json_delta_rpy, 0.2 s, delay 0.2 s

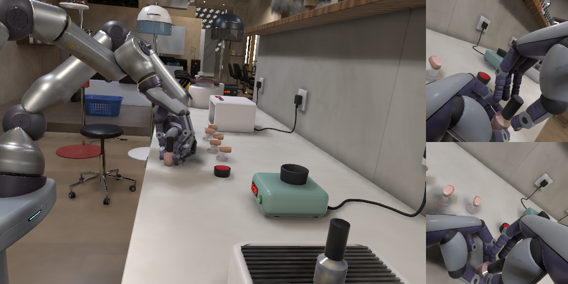R 450 225 63, -2 -8 -100, 100 -4 -2, 34, tips 16 26 136, 25 75 138, 5 77 138, -14 75 134. L 451 223 23, -14 -88 -44, -99 16 0, 24, tips 17 -30 136, 24 -69 138, 6 -71 137, -11 -28 71. Camera 679 -611 303, -13 96 -26, 98 16 8

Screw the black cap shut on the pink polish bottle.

{"right": {"position": {"x": -2.3, "y": -2.6, "z": 0.9}, "rotation": {"roll": 1.2, "pitch": 1.0, "yaw": 16.0}}, "left": {"grip": 0.08}}
